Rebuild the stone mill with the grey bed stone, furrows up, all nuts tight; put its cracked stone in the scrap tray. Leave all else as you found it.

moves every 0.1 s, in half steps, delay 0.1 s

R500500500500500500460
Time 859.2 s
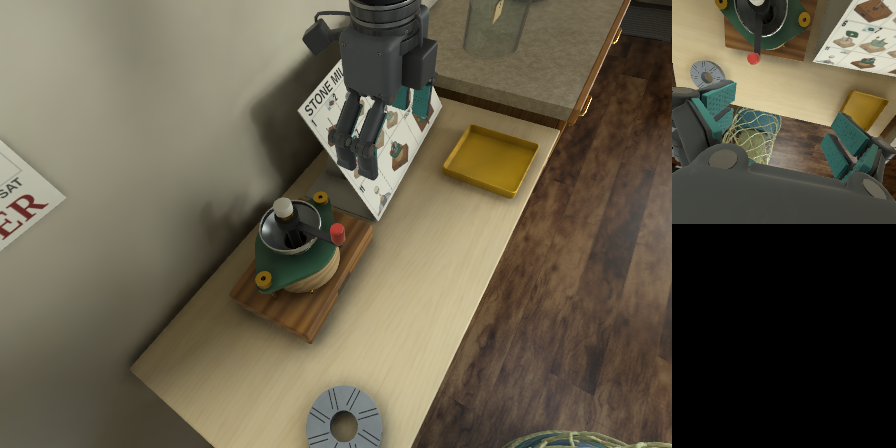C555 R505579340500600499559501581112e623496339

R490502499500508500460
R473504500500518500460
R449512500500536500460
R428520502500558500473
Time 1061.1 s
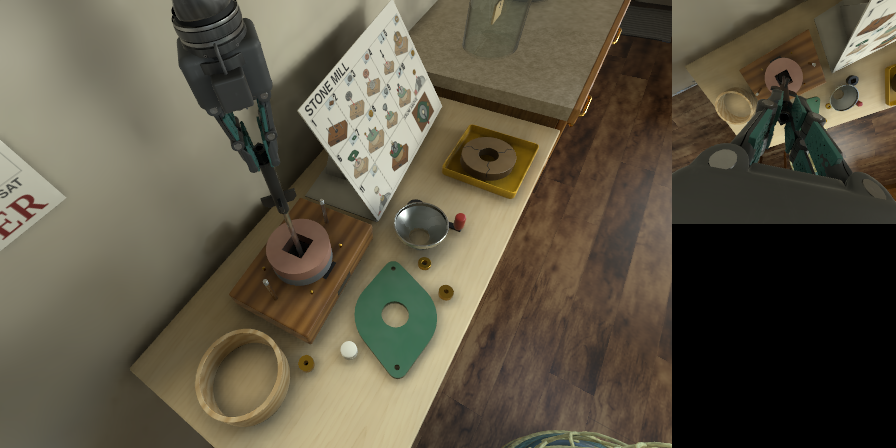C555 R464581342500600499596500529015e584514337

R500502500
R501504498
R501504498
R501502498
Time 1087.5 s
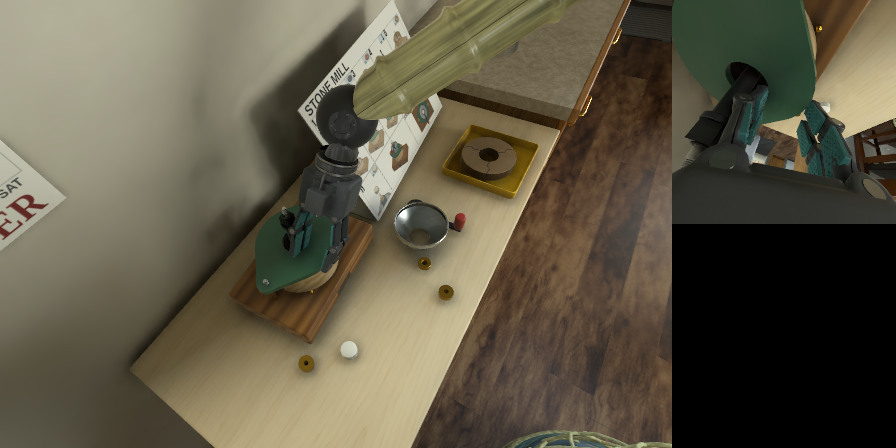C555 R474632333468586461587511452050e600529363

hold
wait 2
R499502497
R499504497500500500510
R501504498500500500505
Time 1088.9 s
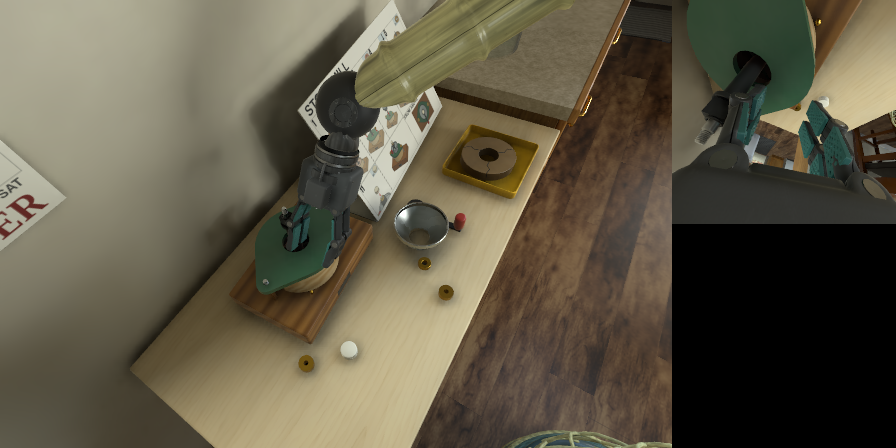C555 R476625332468586461588512454055e604525362

R562478476524456512482e551478504
R583488472531440514500e559478506
R593498473533430515500
R588508480534424513500
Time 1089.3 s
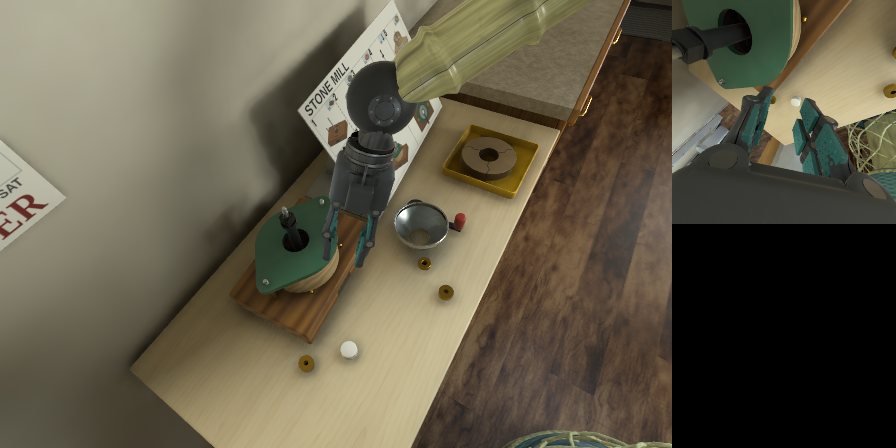C555 R493622327473591468596528497037e617520363

R580514488534422511500e544500514
R570522493533422509500e534510519
R561528499530422505500e525516519
R554534503528420505500e517522520
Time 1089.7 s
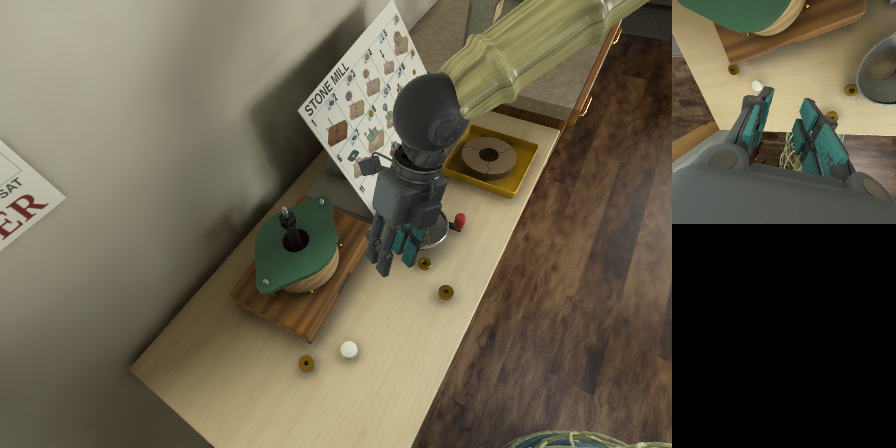C555 R509627325481596478577528558037e625521367

R549538505527420502500e510524522
R546544507525418500500e501524521
R544550506523418499500e496526518
R543556503520418496500e493526517
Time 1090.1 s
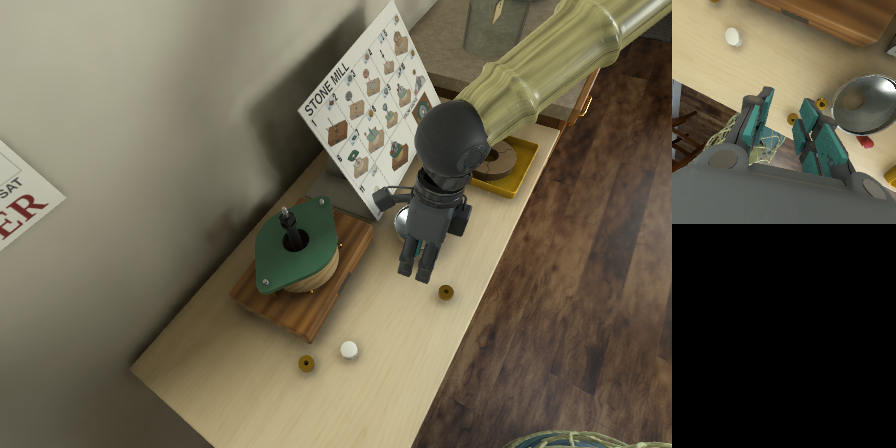C555 R519637327490599488527514595037e626527372

R542560499518418495500e486528517
R542564495517422493500e479526514
R541564490515430492500e474522508
R531554489510452495500e477516505
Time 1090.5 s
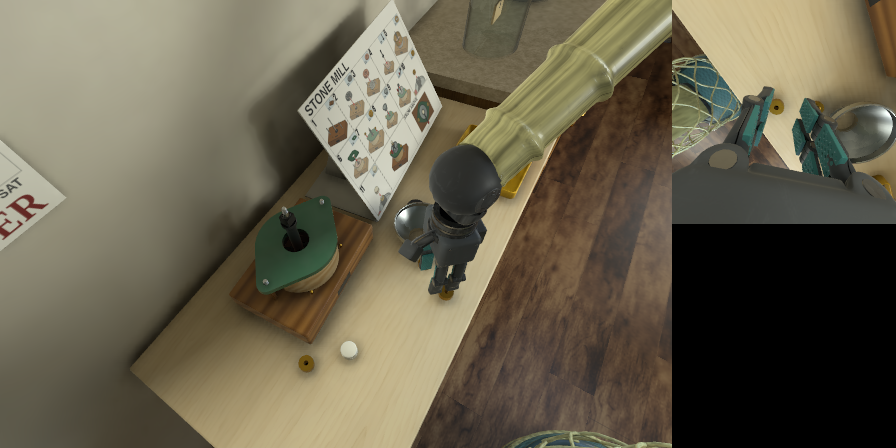C555 R529651326498600498469502595037e622533375

R520540490505474497500e482512503
R510520495
R503506499
R498500499500500500500
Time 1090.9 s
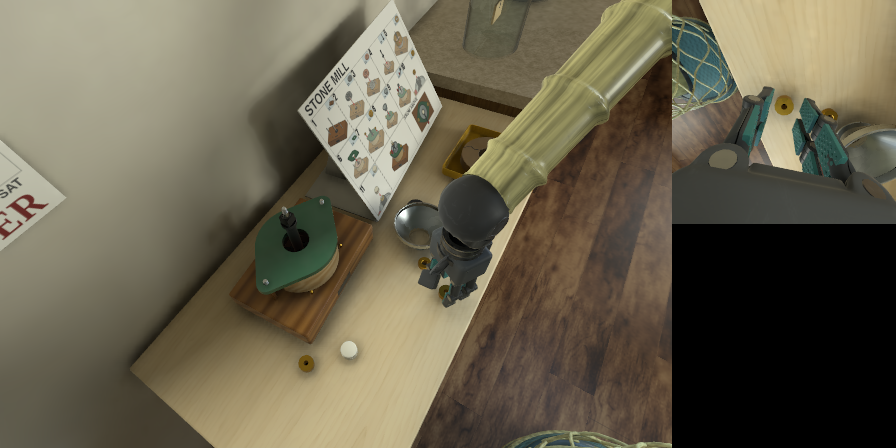C555 R532656325500600500458500591037e620534375

hold
R500502500
R500514500
R501528498
R501532498
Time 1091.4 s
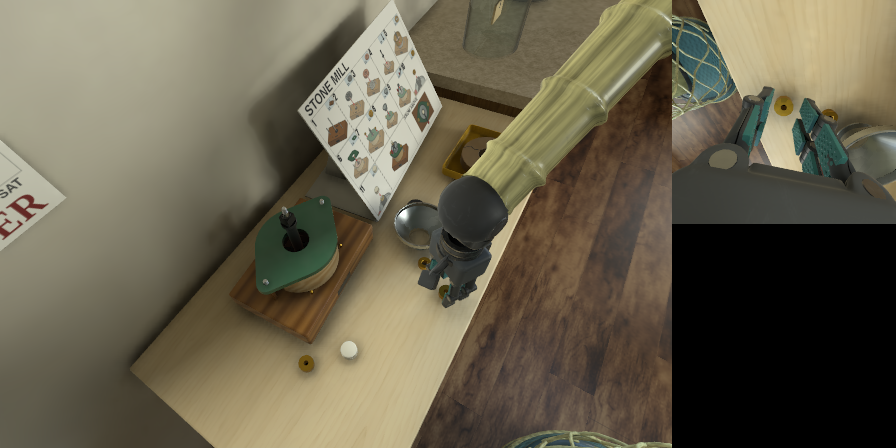C555 R532658325500600500458500591037e618535375

R500526500500500500482
R500514500
hold
hold
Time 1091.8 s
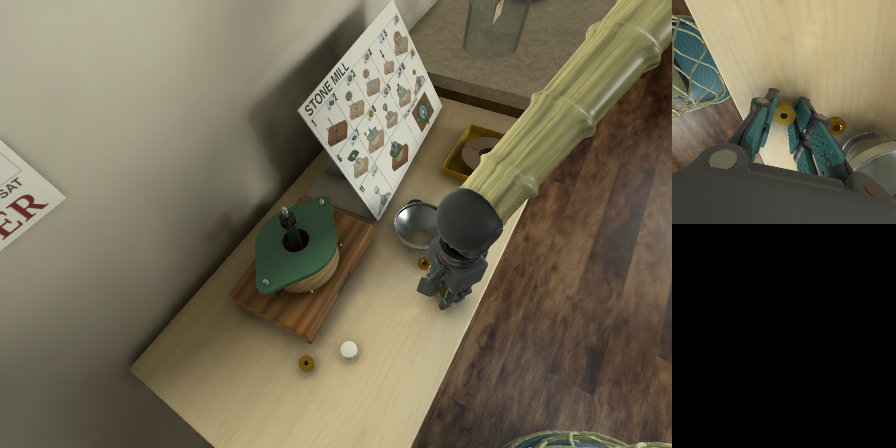C555 R532663325500600500458500591023e616536375

R500498500
R500482500500500500495e510498501
R496462499500498500500e517492499
R480448502500482500500e513492498
R460442506501460498500e501498498
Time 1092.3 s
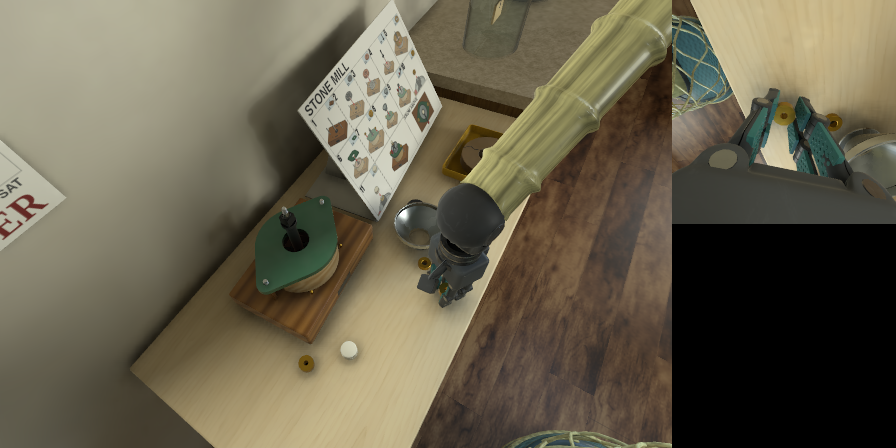C555 R531658325500600500456500590023e619535375

R436436509501440498500e484504499
R420432506500424500500e472510497
R414434499500416500500e459514495
R412440493500412500500e451518495
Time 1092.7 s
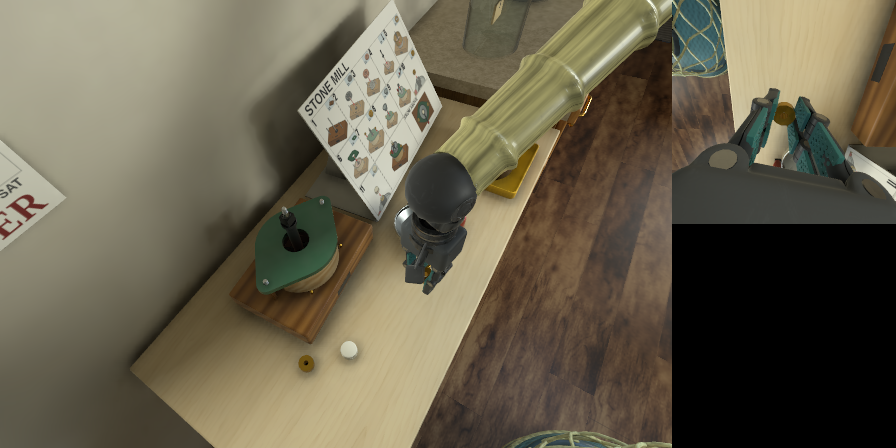C555 R516643326500600500419500558023e613537375

R411446488500410500500e442518490
R413456484500410500500e437522488
R411464484499410502500e433526485
R409468483499410502500e430528482
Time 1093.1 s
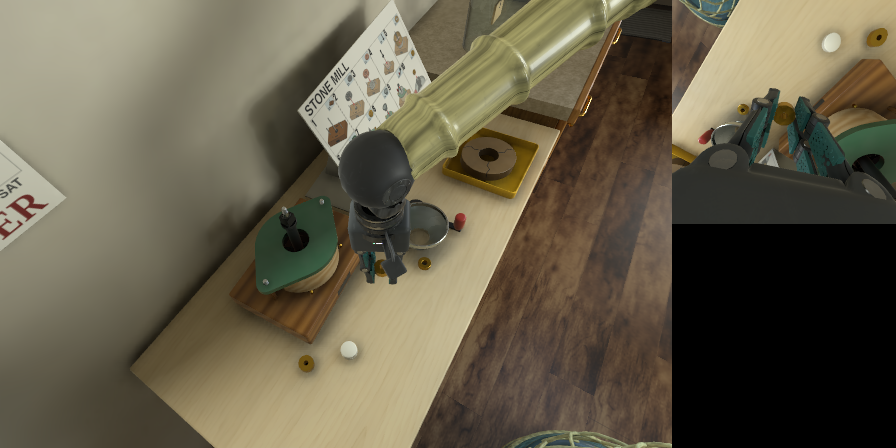C555 R497632324501600500400501494023e599542372

R404474484500410500500e425532478
R400480484500410500500e420536474
R394488489499410502500e418540469
R392494496501414503500e417542465
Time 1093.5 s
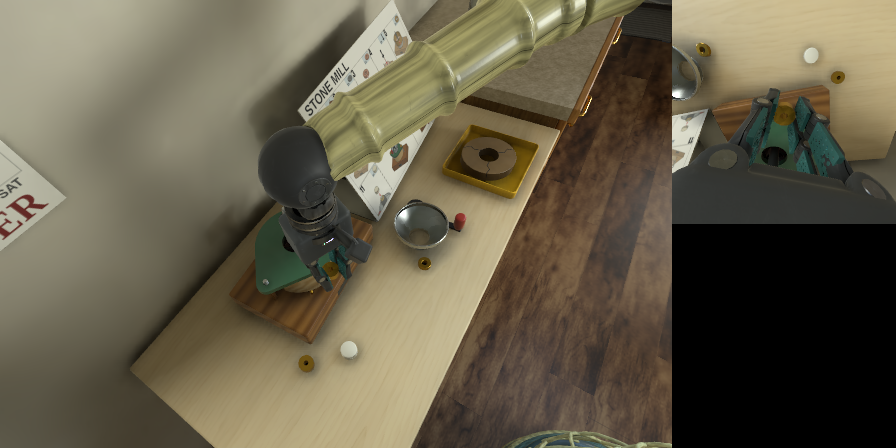C555 R476627320501600499426501432023e582550366

R399502501501424503500e424542463
R412510505499438502500e435540466
R441518506501462503500e455532477
R467520504501484503500
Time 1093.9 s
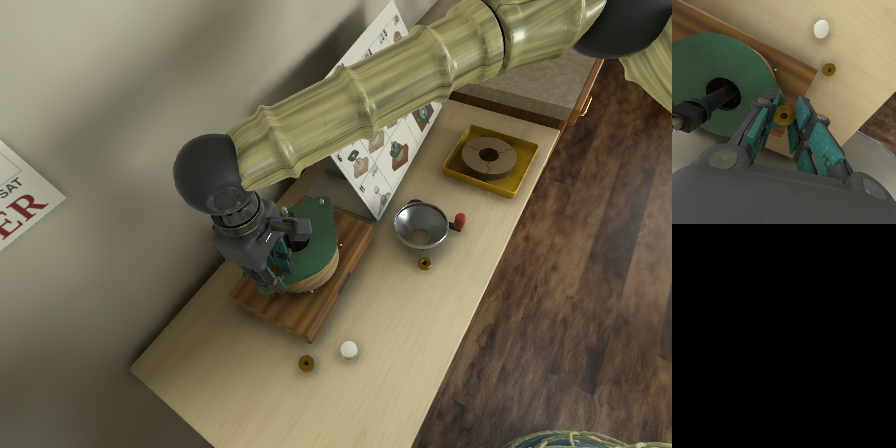C555 R455628321501600499470500405023e567559358

R489514503501494503500
hold
hold
R502500501
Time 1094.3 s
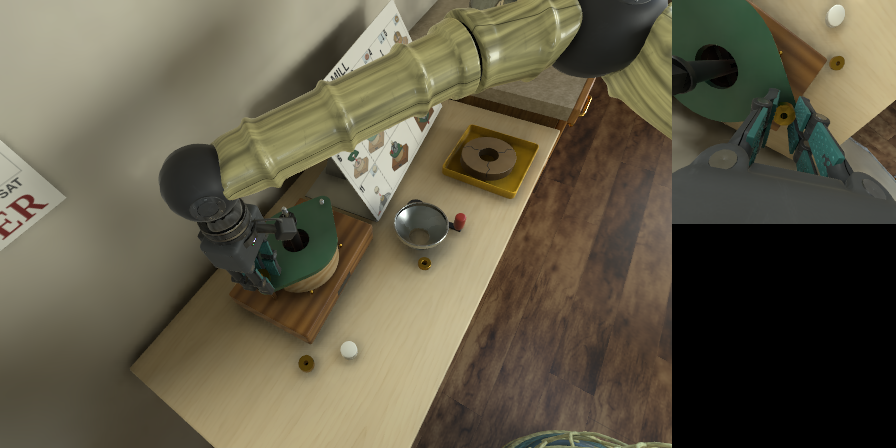C555 R452630321500600500475500403023e566560358

R499502502
R499504502
R500508500500508500500
R501510498500544500500
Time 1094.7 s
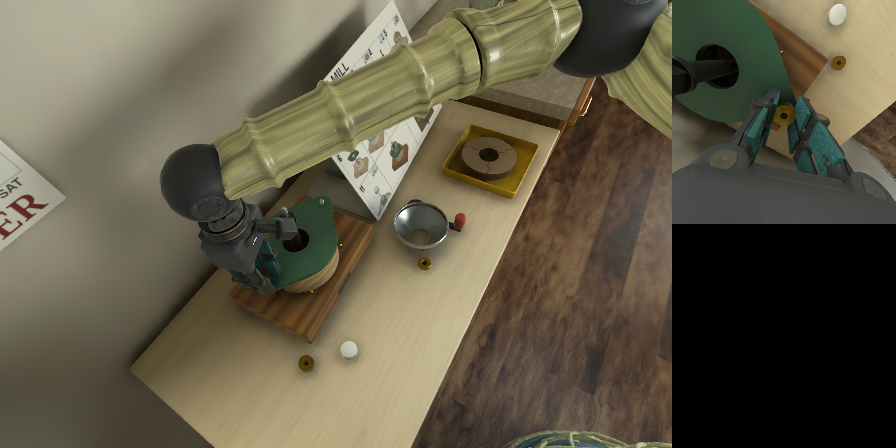C555 R452631322500600500474500404023e566560358

R501512498500584500500e498486493
R500508500500600500500e499482491
R500508500500604500500e498478487
R500508500500606500500e499476485
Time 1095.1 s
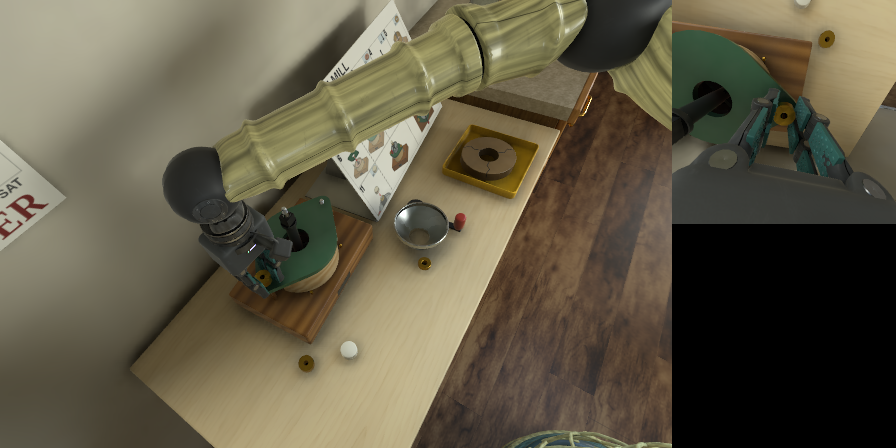C555 R453632321500600500423500436023e566555356

R500508500500604500500e499472483
R500508500500604500500e497472482
R500508500502606501500e496472480
R500508500502606501500e497472478
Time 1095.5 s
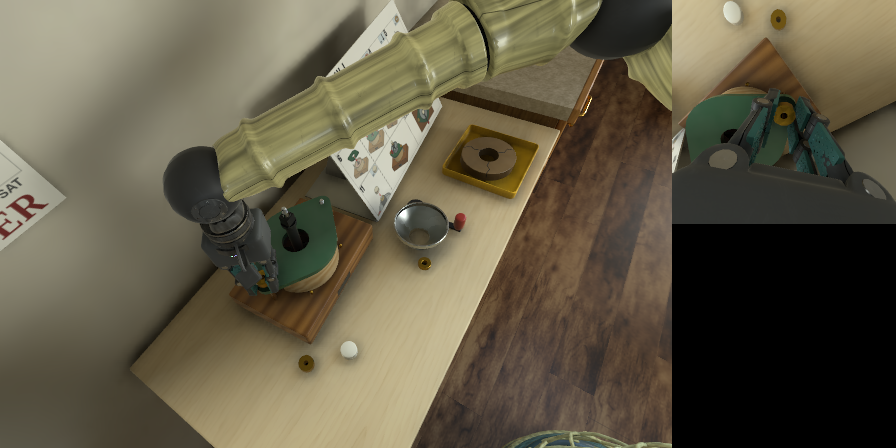C555 R452632321500600500401500510023e566549352

R500508500500608500500e495470475
R500508500500610500500e494468473
R500508500500610500500e493468470
R500508500500608500500e493468468
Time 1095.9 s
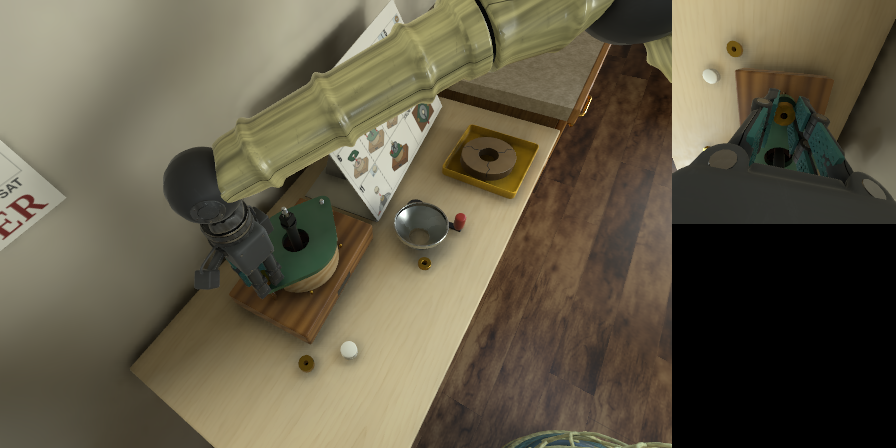C555 R452632321499600500439500580023e566542346

R500508500501606498500e492468466
R500508500501604498500e493468464
R501508498502602501500e493470464
R501508498502602501500e492470460
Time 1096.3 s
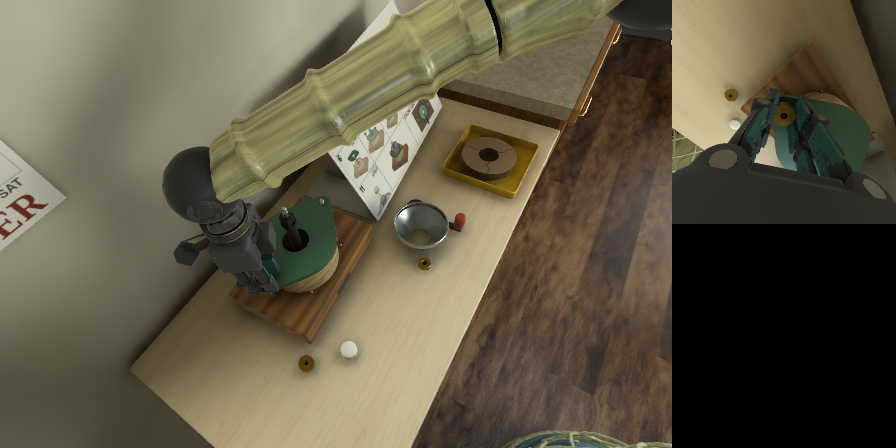C555 R452632321500600500515501599023e565535339

R500506500500602500500e491470457
R500506500500602500500
R501506498500604500500e488470452
R501506498501604498500
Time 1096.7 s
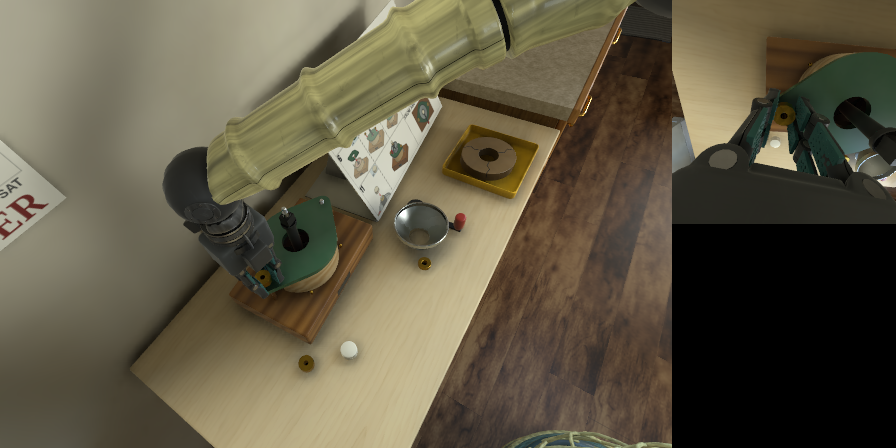C555 R452632321499600500579501561023e563528329

R501506498501602498500e488474448
R501504498502602501500
R501504498502602501500e487476443
R501504498503602499500
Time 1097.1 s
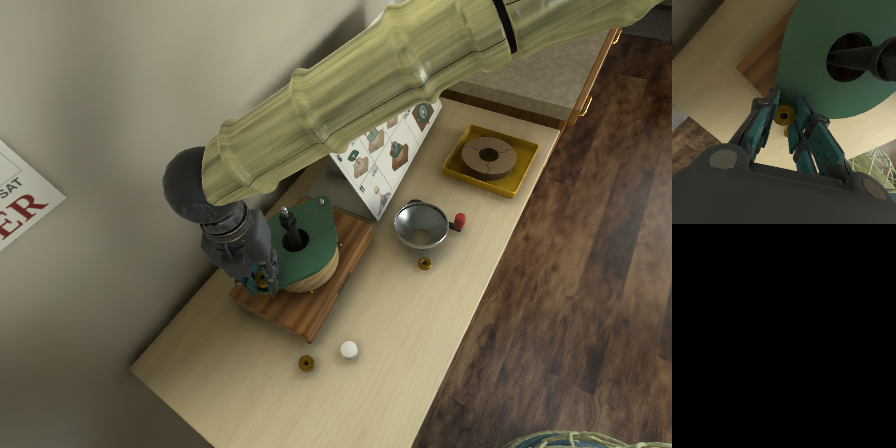C555 R452632321499600500599500488023e561522318

R500504500501602498500
R500502500502602501500e484486438
R501500498502608501500
R500498500502604501500
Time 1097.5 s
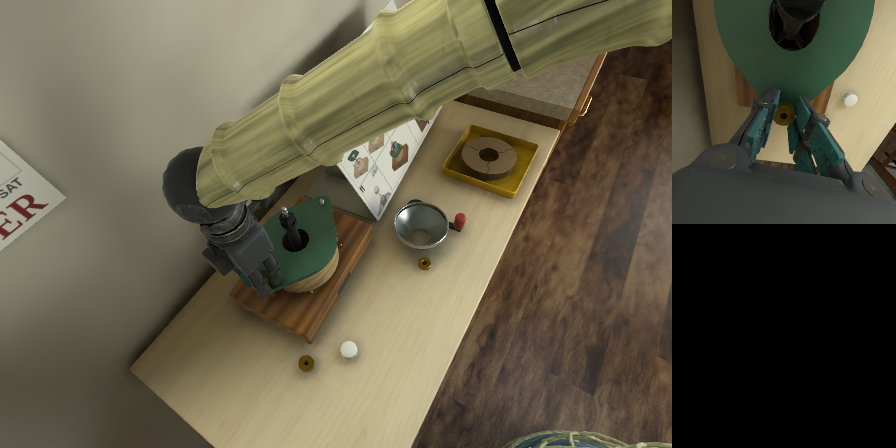C555 R452632321500600499562500421023e558518304

R500496500503566499500e488494458
hold
R500496500
hold
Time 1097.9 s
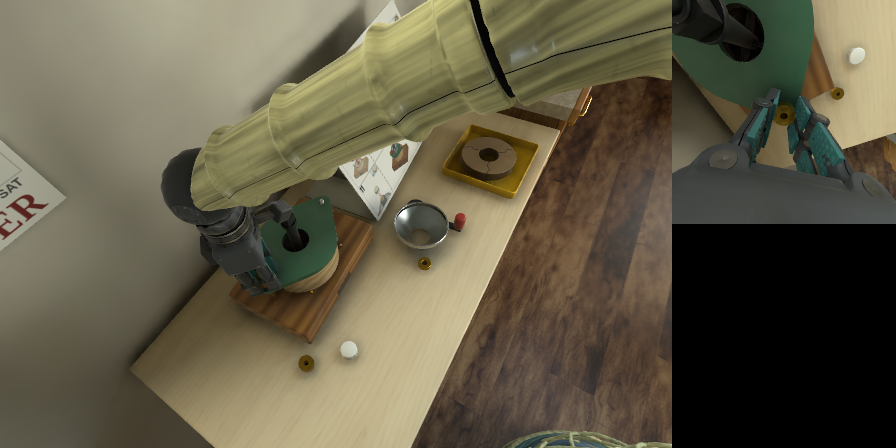C555 R452632321500600500526500403023e556518299

R501498498
R501498498500500500500
hold
hold
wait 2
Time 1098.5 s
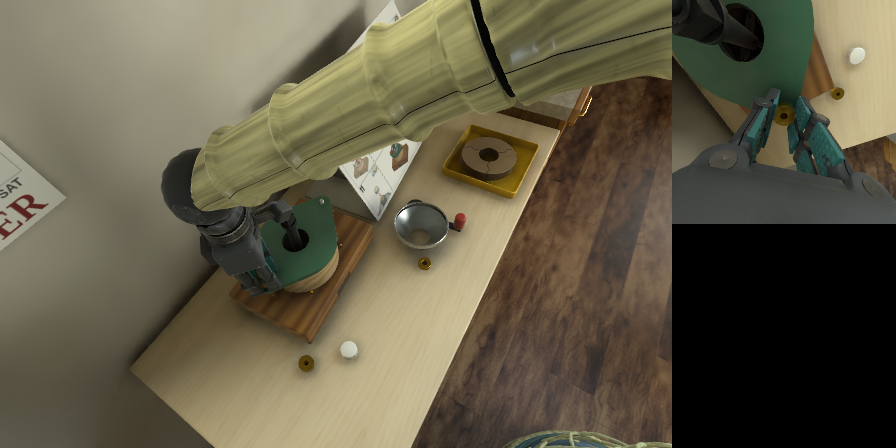C555 R452632321500600500526500403023e556518299

hold
hold
R501498498500500500510
hold
R500498500
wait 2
